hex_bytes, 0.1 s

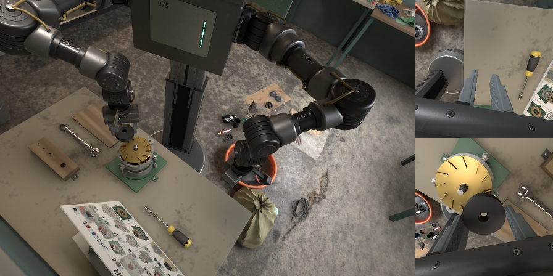R -170 760 520, 0 100 1, -97 0 -25, 67. L 218 741 335, -1 100 0, -68 -1 -73, 22. Base. Camera 973, 15 81 56, 98 -18 0

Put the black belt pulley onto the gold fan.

87A78E7CB8008008007A4800800800800800800CC7800800800
